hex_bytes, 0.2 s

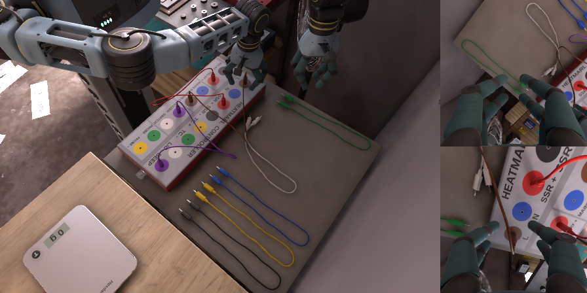R 44 675 607, -5 100 2, -94 -5 34, 44, tips 19 -30 131, 19 30 131, -19 48 131, -19 -48 131. L 207 583 518, 0 98 -21, -100 0 -3, 18, tips 19 17 132, 19 -17 131, -19 -17 131, -19 17 131. Base. Camera 751, -3 87 49, 100 4 0

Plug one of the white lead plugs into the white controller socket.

80681174780080080076A80076480080089E8018007B07FF800853800800800800800800800D5B800800800800800800800800800800800800800800800
